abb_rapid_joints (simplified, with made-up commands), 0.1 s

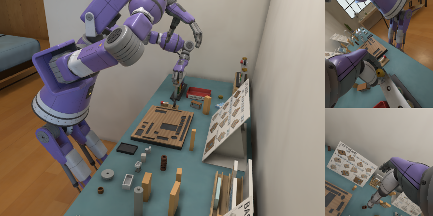R joints 140 20 -61 95 79 -115 69, 462 -26 1304, 0 0 -100, 100 0 0, 96, tips 15 -12 123, 21 106 124, 4 106 125, -13 107 122. L joints 94 84 -82 69 126 -94 -118, 350 505 922, 0 0 -100, 17 99 0, 24, tips 16 -28 124, 24 -66 125, 6 -67 125, -10 -43 56. Torso joints 434. Base. Camera 642 -1011 1552, -21 86 -47, 96 27 6
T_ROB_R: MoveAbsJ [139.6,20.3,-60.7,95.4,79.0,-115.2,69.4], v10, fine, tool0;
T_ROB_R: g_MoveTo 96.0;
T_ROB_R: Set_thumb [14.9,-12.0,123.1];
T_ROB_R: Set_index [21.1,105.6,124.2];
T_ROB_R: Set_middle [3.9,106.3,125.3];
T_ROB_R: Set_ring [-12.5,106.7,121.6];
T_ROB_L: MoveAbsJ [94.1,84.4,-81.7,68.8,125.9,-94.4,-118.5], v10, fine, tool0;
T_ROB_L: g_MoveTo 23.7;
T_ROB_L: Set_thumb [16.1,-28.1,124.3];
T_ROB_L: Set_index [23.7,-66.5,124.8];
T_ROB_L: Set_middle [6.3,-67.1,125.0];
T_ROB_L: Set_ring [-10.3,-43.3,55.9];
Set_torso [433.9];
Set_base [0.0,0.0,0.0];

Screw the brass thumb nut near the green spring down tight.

T_ROB_R: MoveAbsJ [139.4,20.4,-60.7,95.4,79.0,-115.2,69.5], v10, fine, tool0;
T_ROB_L: MoveAbsJ [99.2,78.6,-85.4,65.3,118.5,-104.5,-133.8], v300, fine, tool0;
T_ROB_L: g_MoveTo 8.7;
T_ROB_L: Set_thumb [13.2,-37.0,122.1];
T_ROB_L: Set_index [23.6,-63.8,124.4];
T_ROB_L: Set_middle [5.7,-62.0,123.3];
T_ROB_L: Set_ring [-10.3,-43.3,55.8];
